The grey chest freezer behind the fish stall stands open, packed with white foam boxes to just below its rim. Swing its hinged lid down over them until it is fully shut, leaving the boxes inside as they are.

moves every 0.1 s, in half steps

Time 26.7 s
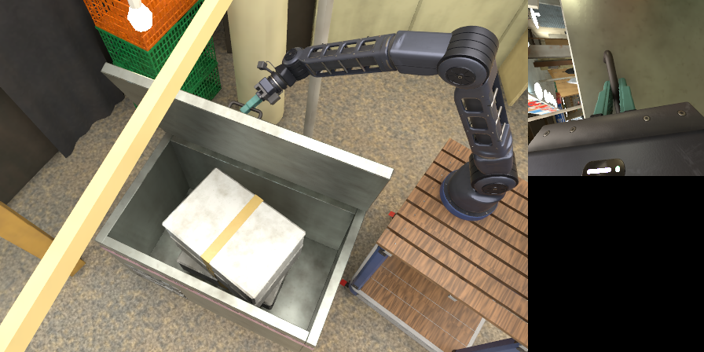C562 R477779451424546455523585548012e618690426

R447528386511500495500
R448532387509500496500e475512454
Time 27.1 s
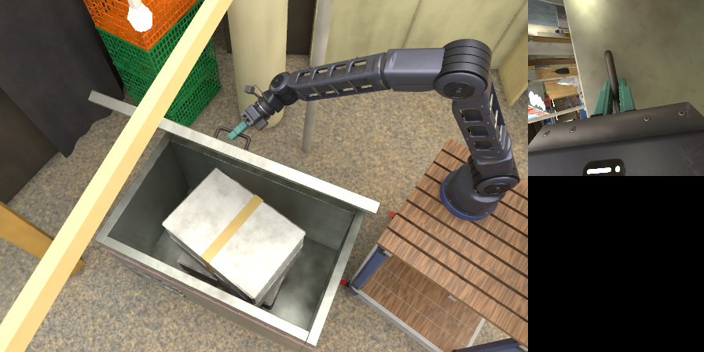C562 R469784432425551458525581553012e614692418

R451546395511500495500
R453550398509498496500
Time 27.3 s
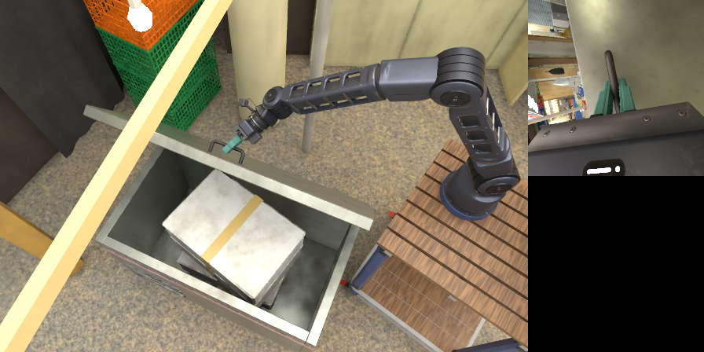C562 R463790420426554460527578557012e611693414

R455556400509498496500
R454560403509500496500
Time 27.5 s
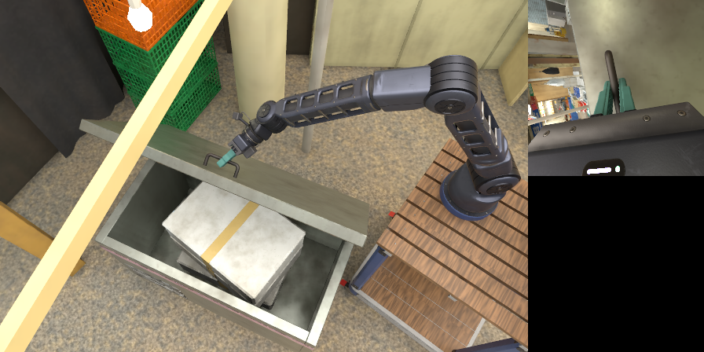C562 R459795411427556462528576559012e607696410

R455566404511500495500e452538453
R457568408511500495500e450542449
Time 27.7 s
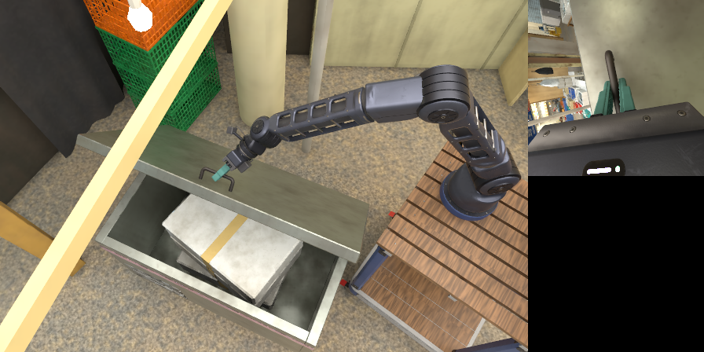C562 R455802402428559464529573562012e603699406

R458572412509500496500e450544449
R460576415509500496500
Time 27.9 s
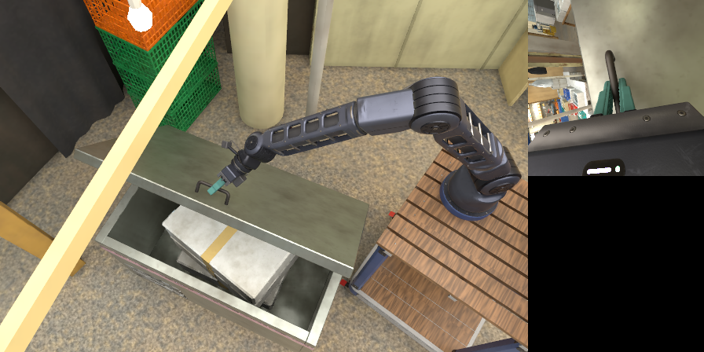C562 R451809393429561466530570565012e598703401

R463580419508500494500
R462584421510500493500
